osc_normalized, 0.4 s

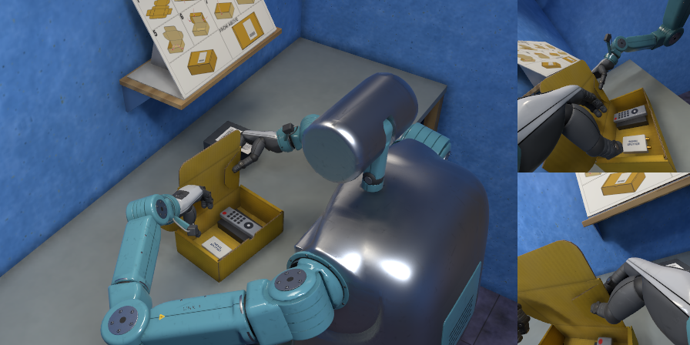R 519 -184 1018, 25 85 -47, 96 -28 0, 2, tips 15 27 123, 20 43 123, 5 45 124. L 465 4 1009, -9 -34 -94, -29 91 -30, 61, tips 15 -9 124, 21 -84 125, 4 -85 125. Base. Camera -299 869 2138, 43 -62 -65, -82 -57 -1

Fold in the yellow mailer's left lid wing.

[0.000, 0.000, 0.000, 0.000, 0.000, 0.000, 1.00, 0.000, 0.000, 0.000, 0.000, 0.000, 0.000, 0.000, -0.007, -0.007, 0.048, 0.313, 0.216, -0.536, 0.300, 0.752, -0.26, 0.000, 0.000, 0.000, 0.000, 0.000, 0.000, 0.000, 0.000, 0.000, 0.000, 0.000, 0.000]
